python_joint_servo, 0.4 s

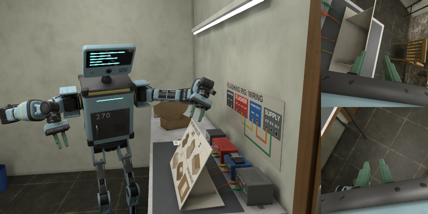R joints 99 77 -70 131 -102 73 34, 448 -301 229, 46 19 -87, 36 -93 -1, 23. L joints 102 52 -56 69 -77 80 6, 639 353 319, 40 -57 -72, -28 -82 49, 40. Torso joints 455. Base. Camera 1631 -221 647, -91 35 -23, 37 93 -6
right.servo_j([1.730, 1.342, -1.214, 2.293, -1.781, 1.277, 0.602])
right.gripper.move(0.023)
left.servo_j([1.785, 0.914, -0.980, 1.202, -1.339, 1.389, 0.098])
left.gripper.move(0.040)
torso.move(0.455)
base.move(0.000, 0.000, 0.000)

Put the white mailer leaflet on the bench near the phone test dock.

right.servo_j([1.731, 1.341, -1.214, 2.293, -1.782, 1.279, 0.603])
left.servo_j([1.781, 1.103, -0.924, 1.587, -1.279, 1.401, 0.342])
